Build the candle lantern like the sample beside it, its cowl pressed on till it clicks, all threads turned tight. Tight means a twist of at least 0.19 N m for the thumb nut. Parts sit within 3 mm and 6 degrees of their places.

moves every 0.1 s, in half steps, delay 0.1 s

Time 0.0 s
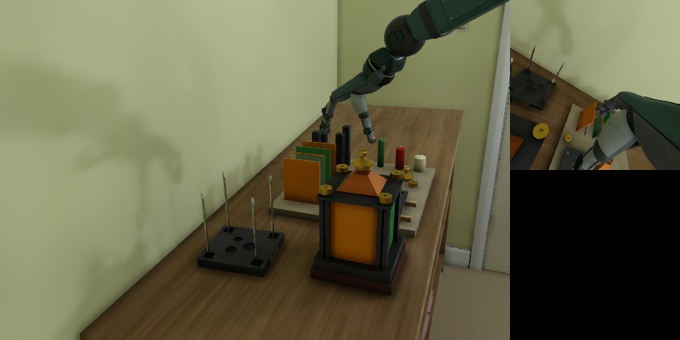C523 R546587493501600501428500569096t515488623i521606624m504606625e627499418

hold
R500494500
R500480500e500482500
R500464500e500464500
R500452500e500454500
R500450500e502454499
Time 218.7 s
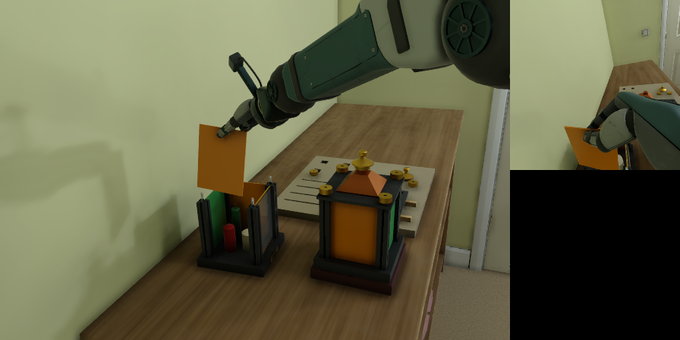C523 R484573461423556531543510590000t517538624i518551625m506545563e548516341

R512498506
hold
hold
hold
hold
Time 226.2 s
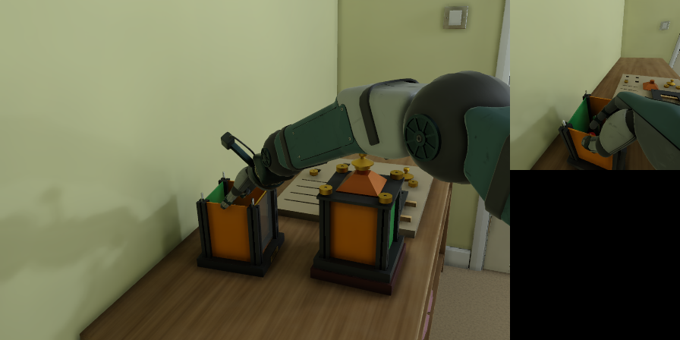C523 R482608461434573517534508594008t515530624i515563625m507543574e544539348

Rt500468501i502531501m497525543
Rt500464498i505535497m497548544
Rt500472496i506525496m499558529
Rm501536510
Rm501520501
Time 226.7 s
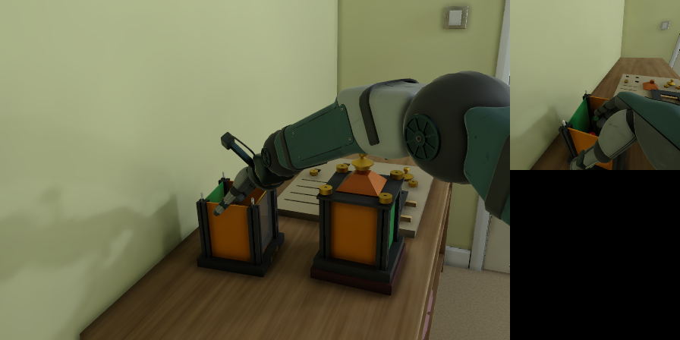C523 R482608461434573517534508594092t515492624i520603625m503594625e544539348

Rm500508500
hold
hold
hold
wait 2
R502496499t500502501i500499501m500499500
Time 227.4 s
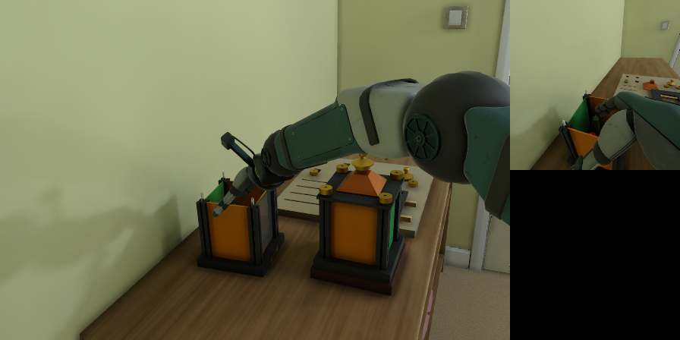C523 R482608461434573517534508594096t515488623i521605624m504606626e544539348

R504480492499498496500t500517501i500484501m500488499
R508464484497492490500t500516501i500485501
R514460472495486481500t501512501i501488500m500489500
R516466462495480474500t501505500i501491499m500487500
R518472458494478472500t500507499i500490500m500488500
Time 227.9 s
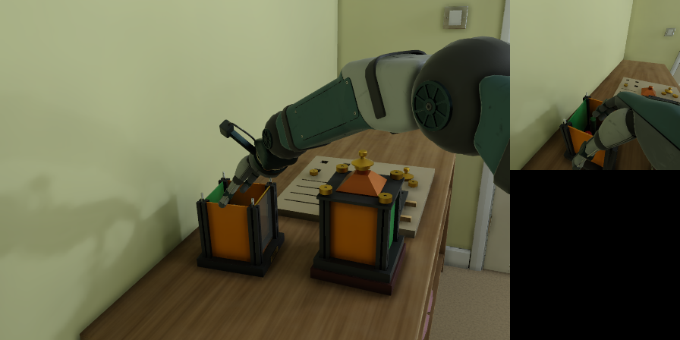C523 R485601455442581510526507596071t516504627i521589625m504592625e545528346

R517474459494476472500t500500498i500495500m500489500
R515474461497474472500t500507499i500496500m500495500
R515474461499472473500t500500499i500497500m500499500
R516476462499472473500t500505500i500494500m500499500
R515478463499472476500t499500500i500499500
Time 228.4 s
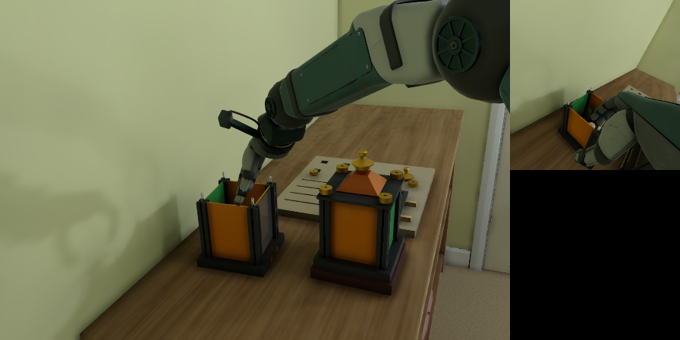C523 R490595444463593497504505600057t515509624i521580625m504582625e547517341

R513480465500472477500t500505500i500498500m500497500
R512478466503470478500t500503500i500502500m500499500
R513478467503470478500t500504500i500499500
R513480467504470479500t500501500i500502500m500501500
R513482467505470481500
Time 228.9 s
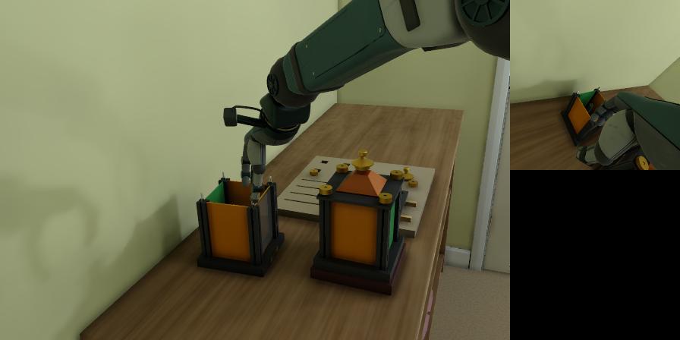C523 R495590435484599493479503598051t515513624i521579625m504580625e549508336

R511484469505472481500
R509488476505478486500
R505492484504484489500
R503496490
R500498497
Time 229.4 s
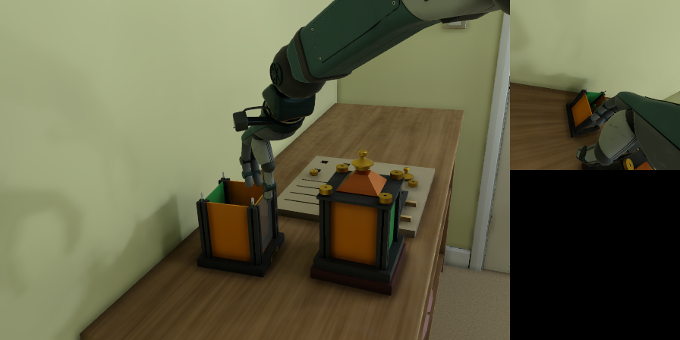C523 R497587430497600496462502592052t515513624i521580625m504581625e550503332

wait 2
R500500500500500500500
B500500501
B500500506
B500500516
B500500528
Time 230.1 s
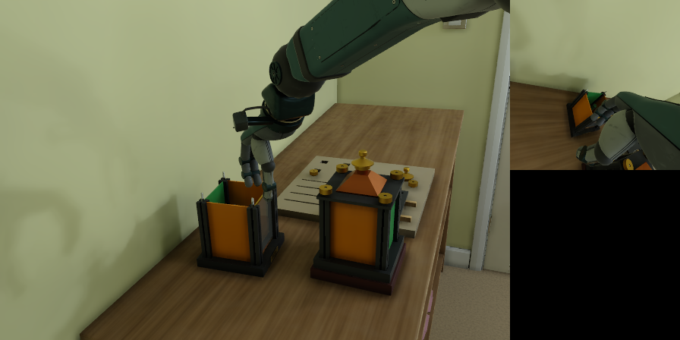C523 R496587429497600496461503592052t515513624i521580625m504581625e549503332

R498500497 B500500539
B500500549
B500500558
B500500565
R499500498 B500500571
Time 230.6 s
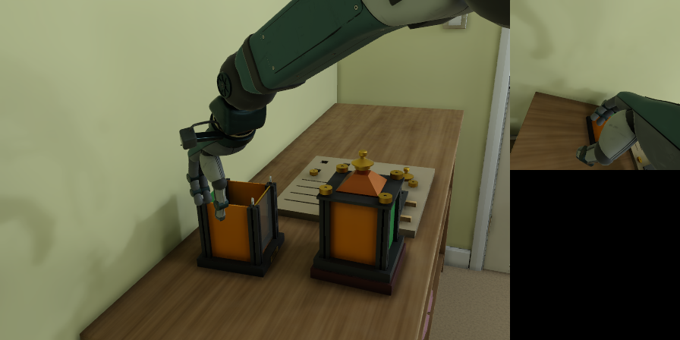C523 R471587410498600495446503584052t515513624i521580625m504581625e539503322

B500500577
B500500580
B500500581
B500500581
R499498498 B500500579
